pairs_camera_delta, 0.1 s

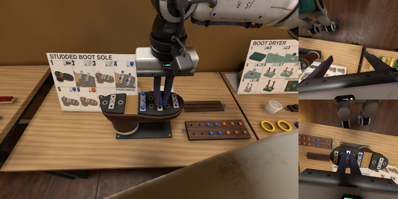R 36 4 390, 0 61 79, -100 2 -1, 13. L -453 65 225, 0 62 79, -95 24 -19, 128. Base. Head -18 52. Camera 1306, 0 -62 -79

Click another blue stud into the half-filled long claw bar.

R: position x=+0 y=+2 z=+3 grip=-13 | L: position x=+0 y=+0 z=+0 | base forward=+0 left=+0 turn_left=+0.0 | head pan=+0.1 tilt=+0.0
